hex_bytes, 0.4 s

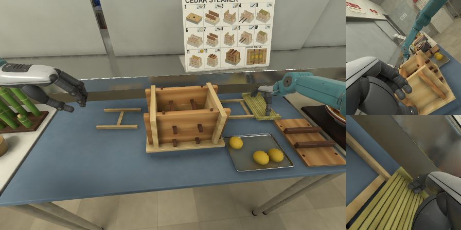R 428 475 553, 6 100 0, -5 1 100, 96, tips 15 -28 114, 21 119 116, 4 120 116. L -250 243 285, 39 91 11, -88 40 -26, 23, tips 15 -28 125, 24 -66 125, 6 -66 125. Base. Head -5 45. Camera 499, 0 70 71, 100 0 0

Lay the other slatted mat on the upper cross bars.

8038008218008008000008037A97AC80388278E80087F79D800800800800800800C38800800800800800800800800800800800800800800
